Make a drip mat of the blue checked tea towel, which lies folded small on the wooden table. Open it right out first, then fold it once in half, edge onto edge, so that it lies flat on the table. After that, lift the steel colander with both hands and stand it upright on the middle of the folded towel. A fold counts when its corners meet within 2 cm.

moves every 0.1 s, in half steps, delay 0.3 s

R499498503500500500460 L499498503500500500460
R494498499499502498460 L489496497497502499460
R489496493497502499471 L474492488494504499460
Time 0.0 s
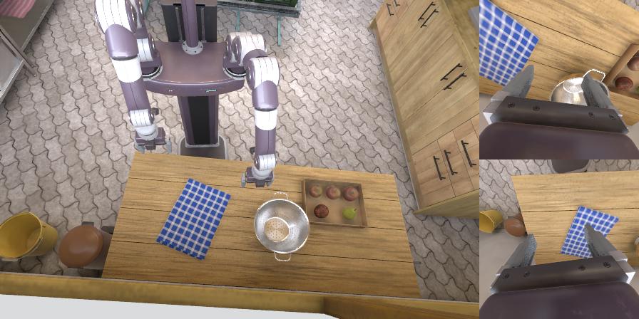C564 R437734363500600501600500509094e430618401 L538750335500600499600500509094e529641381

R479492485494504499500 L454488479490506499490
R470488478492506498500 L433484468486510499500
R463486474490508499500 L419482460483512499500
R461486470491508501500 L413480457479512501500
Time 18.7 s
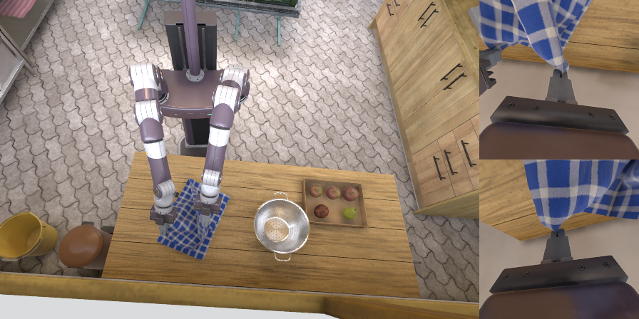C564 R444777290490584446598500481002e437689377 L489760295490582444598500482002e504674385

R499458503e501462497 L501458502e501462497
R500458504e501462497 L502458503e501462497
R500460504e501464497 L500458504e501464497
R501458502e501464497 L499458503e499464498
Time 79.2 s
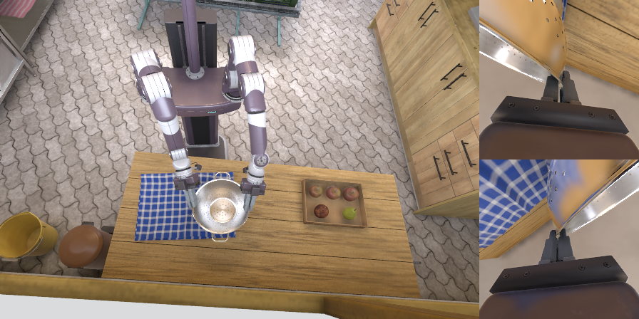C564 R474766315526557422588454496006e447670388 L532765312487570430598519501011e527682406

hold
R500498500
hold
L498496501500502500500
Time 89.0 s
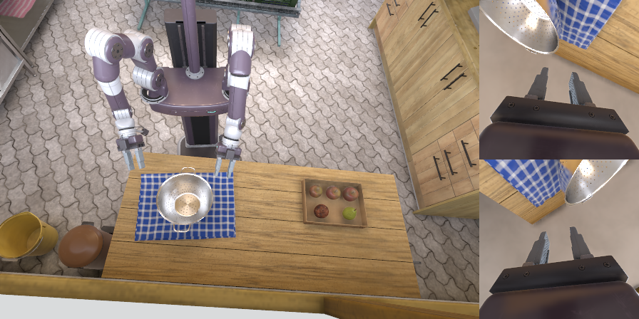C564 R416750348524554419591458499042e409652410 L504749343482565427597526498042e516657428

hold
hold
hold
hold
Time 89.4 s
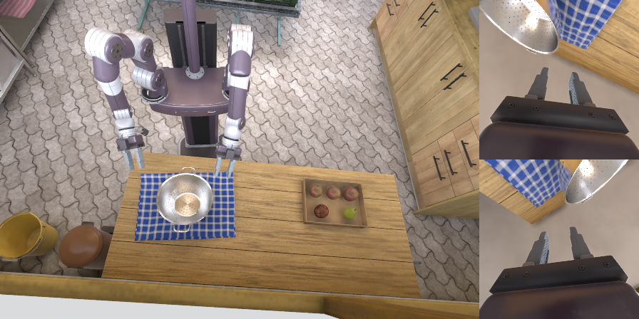C564 R416750348524554419591458499042e409652410 L504749343482565427597526498042e516657428

hold
hold
hold
hold
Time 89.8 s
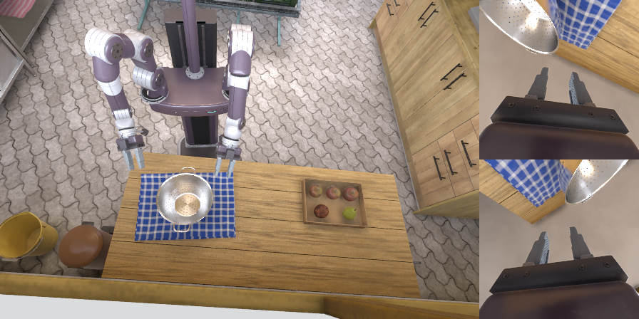C564 R416750348524554419591458499042e409652410 L504749343482565427597526498042e516657428

done
